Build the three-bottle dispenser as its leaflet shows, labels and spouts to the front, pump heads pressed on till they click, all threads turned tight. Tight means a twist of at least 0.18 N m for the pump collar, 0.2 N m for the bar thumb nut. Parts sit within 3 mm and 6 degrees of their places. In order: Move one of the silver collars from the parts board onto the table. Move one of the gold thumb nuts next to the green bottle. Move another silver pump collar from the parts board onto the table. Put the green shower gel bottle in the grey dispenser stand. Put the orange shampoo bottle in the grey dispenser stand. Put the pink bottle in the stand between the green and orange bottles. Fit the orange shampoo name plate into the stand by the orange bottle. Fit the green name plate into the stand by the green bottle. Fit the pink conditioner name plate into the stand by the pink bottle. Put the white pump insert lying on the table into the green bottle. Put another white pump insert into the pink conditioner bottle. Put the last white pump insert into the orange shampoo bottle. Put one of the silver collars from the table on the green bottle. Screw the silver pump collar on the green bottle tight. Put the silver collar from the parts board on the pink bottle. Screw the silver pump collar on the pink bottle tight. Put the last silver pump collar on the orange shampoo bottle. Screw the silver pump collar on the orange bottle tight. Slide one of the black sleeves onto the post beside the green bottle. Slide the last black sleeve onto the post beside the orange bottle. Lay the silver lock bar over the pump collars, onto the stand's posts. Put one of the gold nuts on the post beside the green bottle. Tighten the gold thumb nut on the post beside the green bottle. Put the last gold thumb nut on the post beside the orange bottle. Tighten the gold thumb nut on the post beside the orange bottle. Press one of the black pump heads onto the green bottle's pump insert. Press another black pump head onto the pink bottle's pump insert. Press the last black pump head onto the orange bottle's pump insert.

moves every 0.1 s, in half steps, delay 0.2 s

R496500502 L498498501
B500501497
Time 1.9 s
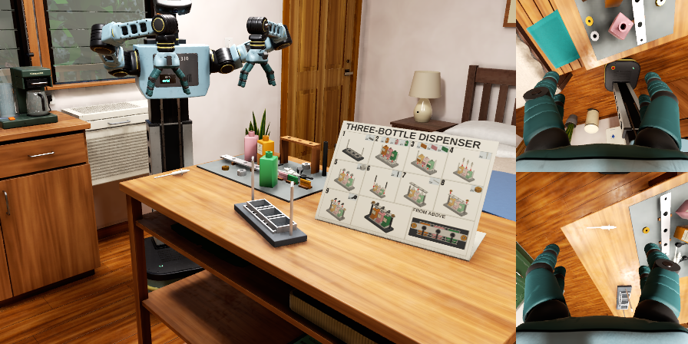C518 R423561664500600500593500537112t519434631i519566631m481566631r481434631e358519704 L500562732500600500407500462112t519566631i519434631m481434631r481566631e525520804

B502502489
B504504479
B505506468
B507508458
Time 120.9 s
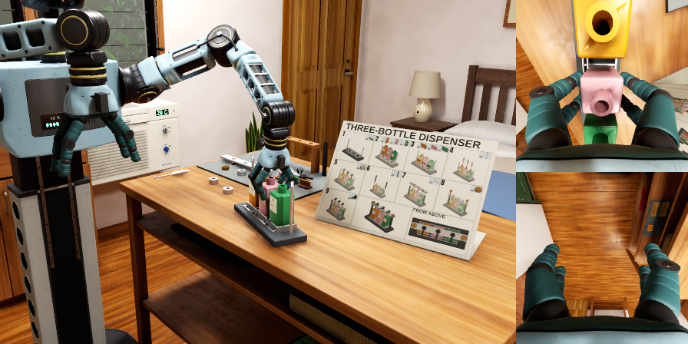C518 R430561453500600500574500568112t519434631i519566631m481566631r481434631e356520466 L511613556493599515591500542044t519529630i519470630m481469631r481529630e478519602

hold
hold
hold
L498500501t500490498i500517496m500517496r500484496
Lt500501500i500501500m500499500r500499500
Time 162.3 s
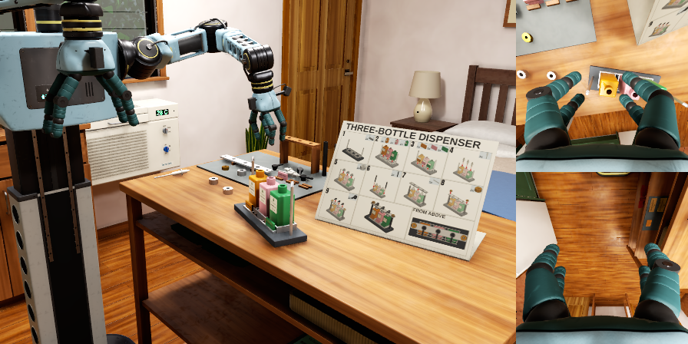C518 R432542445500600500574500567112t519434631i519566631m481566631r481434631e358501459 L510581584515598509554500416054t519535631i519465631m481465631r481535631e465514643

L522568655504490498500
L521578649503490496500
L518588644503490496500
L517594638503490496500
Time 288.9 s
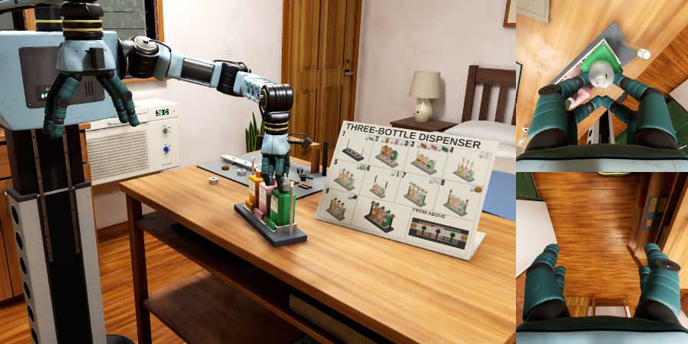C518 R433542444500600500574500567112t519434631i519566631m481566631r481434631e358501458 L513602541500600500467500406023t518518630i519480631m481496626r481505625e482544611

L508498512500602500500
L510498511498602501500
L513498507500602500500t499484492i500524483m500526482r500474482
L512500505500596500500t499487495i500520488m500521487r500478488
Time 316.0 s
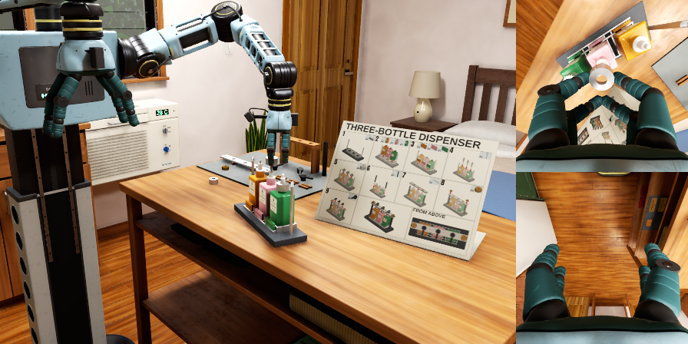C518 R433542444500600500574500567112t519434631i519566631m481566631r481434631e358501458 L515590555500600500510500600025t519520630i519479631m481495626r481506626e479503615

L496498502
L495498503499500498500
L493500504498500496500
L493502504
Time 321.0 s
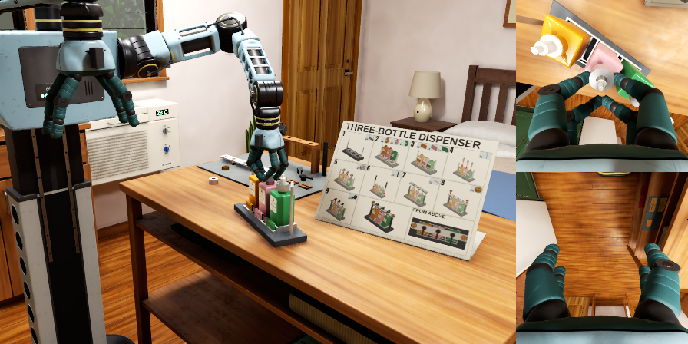C518 R433542444500600500574500567112t519434631i519566631m481566631r481434631e358501458 L507601552500600500579500438024t518520630i519479631m481495626r481505626e481510615

L489498514500604500500
L490498516500604500500
L493498517500606500500
L496498518500606500500
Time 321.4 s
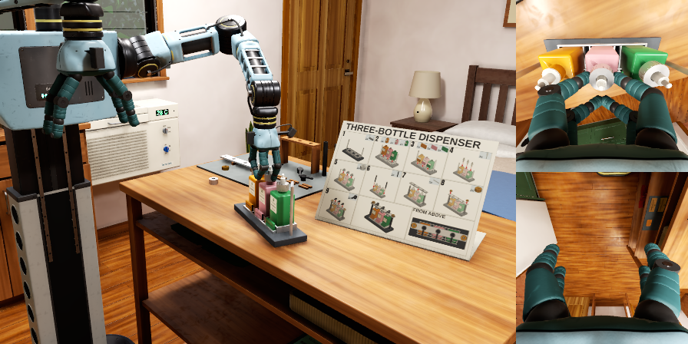C518 R433542444500600500574500567112t519434631i519566631m481566631r481434631e358501458 L506601554500600500532500405024t519520630i519479631m481495626r481505626e481512618

L498498519500606500500e496516518
L502500517500604500500e497516515
L504498516500604500500e497516513
L506498515500604500500
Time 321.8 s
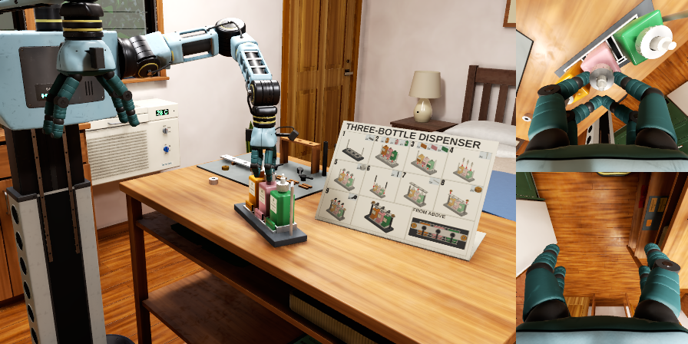C518 R433542444500600500574500567112t519434631i519566631m481566631r481434631e358501458 L506601557500600500474500403024t519520630i519479631m481495626r481505626e480514621

L507498514500606500500
L508498512500606500500i501544470
L510498511500606500500i501544470
L513498507500606500500i501544470
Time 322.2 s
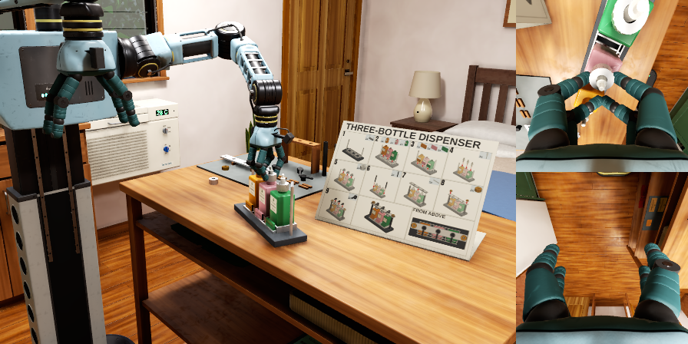C518 R433542444500600500574500567112t519434631i519566631m481566631r481434631e358501458 L507601559500600500426500433024t519520630i519479631m481495626r481505626e479516624

L513498504500606500500i501544470
L513498503500604500500i501544470
L512498501500604500500i501544470
L512498498500606500500i501544470e505500488
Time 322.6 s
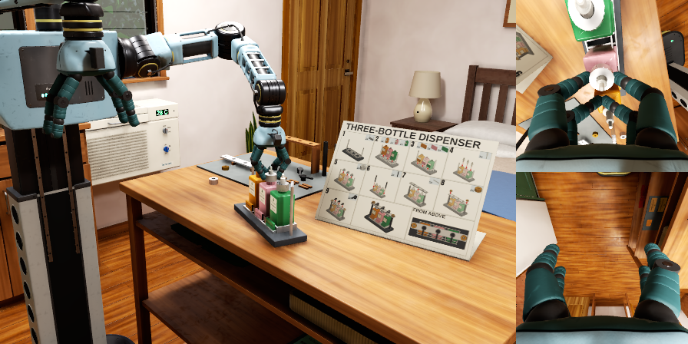C518 R433542444500600500574500567112t519434631i519566631m481566631r481434631e358501458 L510601560500600500401500485024t519520630i519479631m481495626r481505626e479516624

L512498496500606500500i501544470
L512498494500606500500i501544470
L510498493500606500500i501544470
L507498492500588500500i502544470
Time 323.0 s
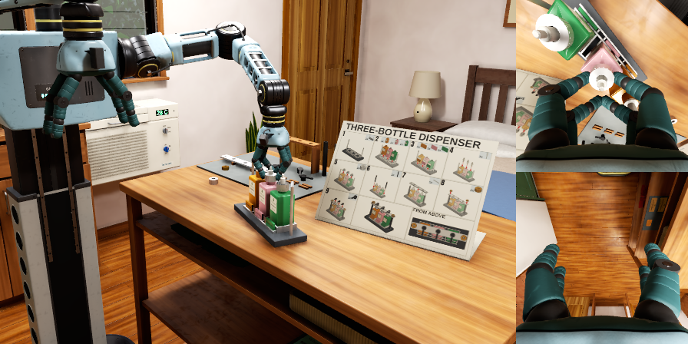C518 R433542444500600500574500567112t519434631i519566631m481566631r481434631e358501458 L512602560500600500409500541024t519520630i519479631m481495626r481505626e479516623

L503498494500556500500i502544470
Li502544470
L498498501500510500500i502544470
Li502544470
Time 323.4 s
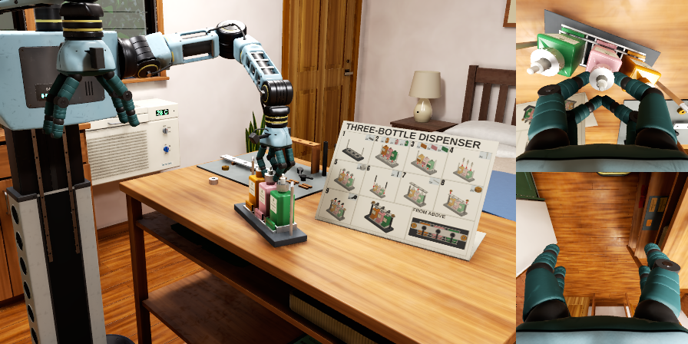C518 R433542444500600500574500567112t519434631i519566631m481566631r481434631e358501458 L514602559500600500435500576024t519520630i519479631m481495626r481505626e480515621

Li502544470
Li502544470
Lt500485495i501526489m500514492r500486492
Lt500499500i500499500m500500499r500501500
Lt500502500i500498500m500498500r500502500
Lt500504500i500496500m500496500r500504500
Lt500507500i500494500m500487502r500512502
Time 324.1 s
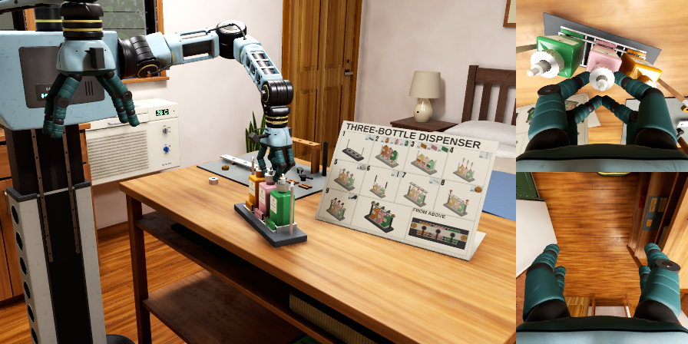C518 R433542444500600500574500567112t519434631i519566631m481566631r481434631e358501458 L514602559500600500437500578026t519520631i519479631m481494626r481506626e480515621

Lt500508500i500493500m500485503r500515503
Lt500503500i500497500m500485504r500515504
Li500501500m500490503r500511503
Li500502500m500493502
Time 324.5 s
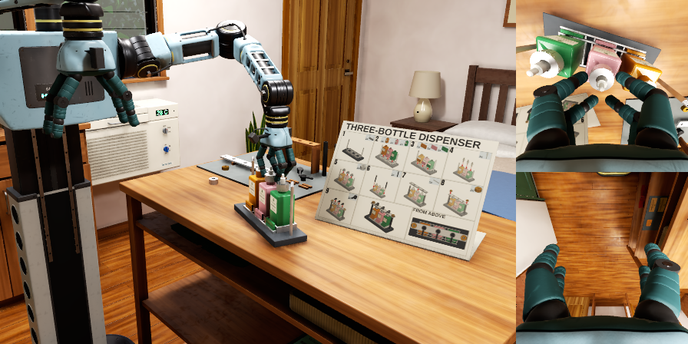C518 R433542444500600500574500567112t519434631i519566631m481566631r481434631e358501458 L514602559500600500437500578039t519527631i519472631m481484628r481515628e480515621

Lr500504501
L495496503500476500500
L489492506500432500500
L482492509500390500500m500499500e494502514
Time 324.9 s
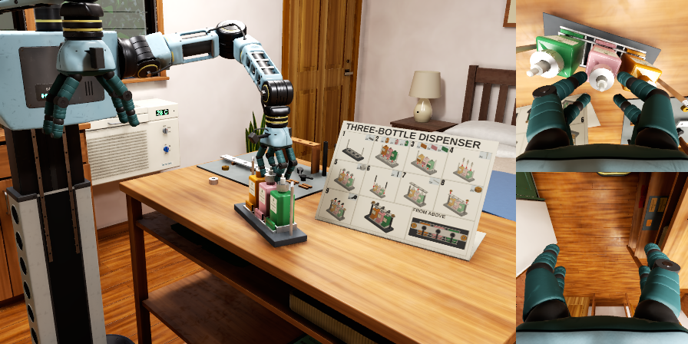C518 R433542444500600500574500567112t519434631i519566631m481566631r481434631e358501458 L514602559500600500437500578039t519528631i519473631m481474631r481526631e480515621

L476494510500366500500e495510516
L474496507499356498500
L472498503500352500500
L474498498500350500500
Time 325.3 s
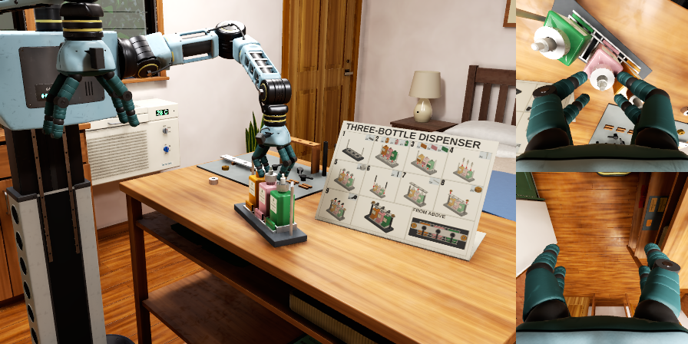C518 R433542444500600500574500567112t519434631i519566631m481566631r481434631e358501458 L512601560500600500409500541039t519528631i519473631m481473631r481527631e479516623

L474498493500350500500
L477498490500350500500e503492489
L478498484500350500500e504490487
L482498482500348500500e507486478
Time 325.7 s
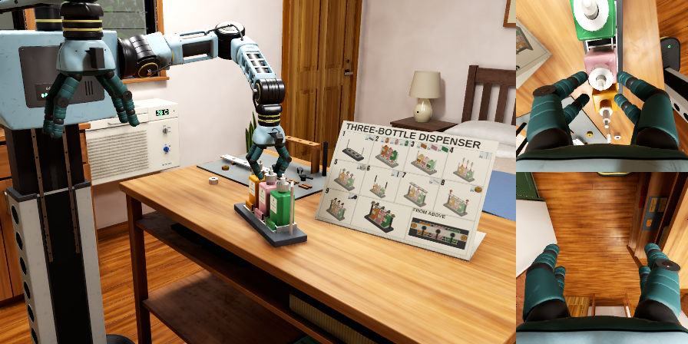C518 R433542444500600500574500567112t519434631i519566631m481566631r481434631e358501458 L508601560500600500408500461039t519528631i519473631m481473631r481527631e479516624

L487498480500348500500e509484473
L491496478500350500500e509484470
L497492477499350498500
L500484478499350498500
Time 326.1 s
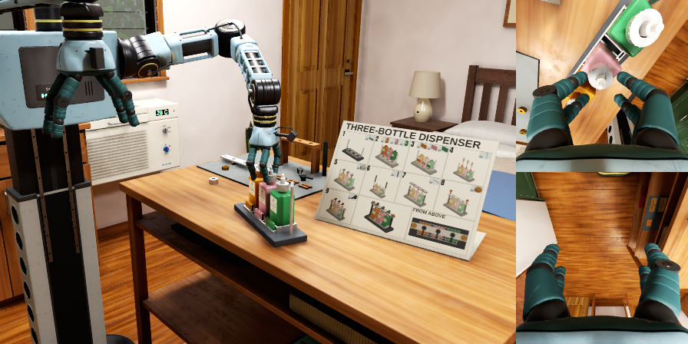C518 R433542444500600500574500567112t519434631i519566631m481566631r481434631e358501458 L506601557500600500467500406039t519528631i519473631m481473631r481527631e480514622

L505476479499350498500
L509474482500350500500
L514480484500350500500
L516490487500350500500e505484470
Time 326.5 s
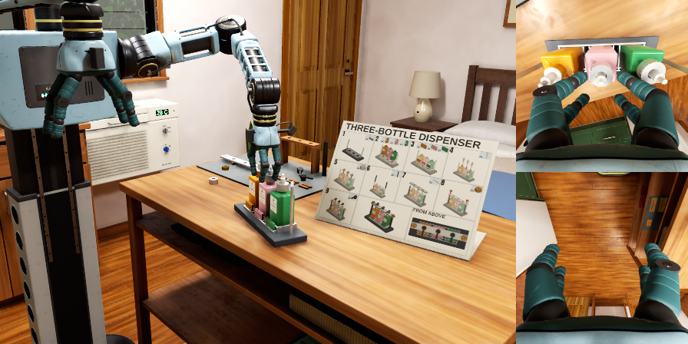C518 R433542444500600500574500567112t519434631i519566631m481566631r481434631e358501458 L506599553500600500547500412039t519528631i519473631m481473631r481527631e480511618

L519496493500350500500e504486473
L521498496500350500500e504492478
L522498502499350498500
L520498508499350498500
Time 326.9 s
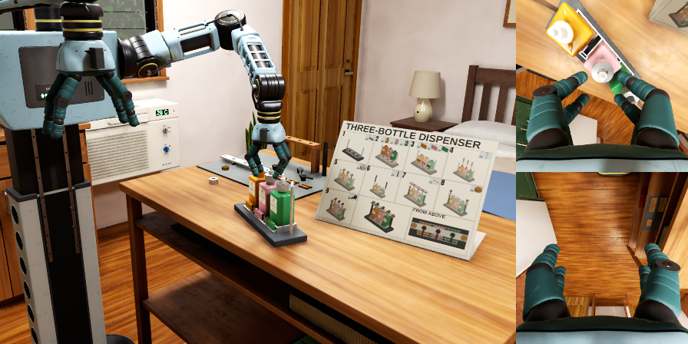C518 R433542444500600500574500567112t519434631i519566631m481566631r481434631e358501458 L509597551500600500597500475039t519528631i519473631m481473631r481527631e481508614

L517496511499350498500
L515496515500350500500
L512498519500350500500e497488495
L508502520500350500500e497492499
